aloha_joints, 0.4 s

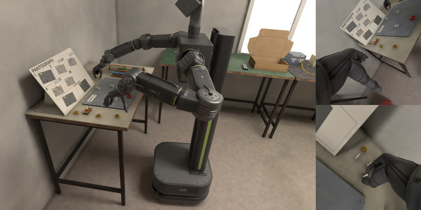R joints 79 35 -105 51 76 -34 32, 699 -305 21, 0 0 -100, 100 -4 0, 9, tips 12 24 104, 13 54 105, 5 37 62, -8 33 55, -18 33 50. L joints 128 104 -121 124 91 -63 -8, 398 372 193, 0 0 -100, -87 50 0, 81, tips 13 10 103, 18 -89 104, 3 -90 105, -11 -90 102, -24 -88 86. Torso joints 665. Base. Camera 216 1159 699, 0 -85 -52, -100 -4 6
[2.225, 1.809, -2.108, 2.169, 1.594, -1.094, -0.140, 1.00, 0.013, 0.010, 0.103, 0.018, -0.089, 0.104, 0.003, -0.090, 0.105, -0.011, -0.090, 0.102, -0.024, -0.088, 0.086, 1.373, 0.607, -1.824, 0.889, 1.326, -0.591, 0.557, 0.11, 0.012, 0.024, 0.104, 0.013, 0.054, 0.105, 0.005, 0.037, 0.062, -0.008, 0.033, 0.055, -0.018, 0.033, 0.050, 0.665, 0.000, 0.000, 0.000]

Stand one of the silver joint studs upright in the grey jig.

[2.225, 1.809, -2.108, 2.169, 1.594, -1.094, -0.140, 1.00, 0.013, 0.010, 0.103, 0.018, -0.089, 0.104, 0.003, -0.090, 0.105, -0.011, -0.090, 0.102, -0.024, -0.088, 0.086, 1.375, 0.616, -1.827, 0.905, 1.317, -0.591, 0.569, 0.04, 0.012, 0.029, 0.104, 0.013, 0.051, 0.105, 0.005, 0.037, 0.063, -0.008, 0.033, 0.055, -0.018, 0.033, 0.050, 0.665, 0.000, 0.000, 0.000]
